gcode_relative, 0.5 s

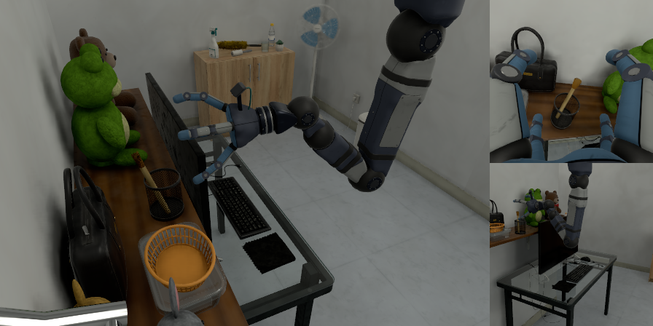R 436 -188 1358, 91 -39 -11, -40 -78 -49, 150, tips 0 -76 147, 76 0 147, 0 94 142, -95 0 142. Base. Camera 693 392 1697, -48 -69 -55, -82 57 0

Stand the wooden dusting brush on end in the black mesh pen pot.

M2
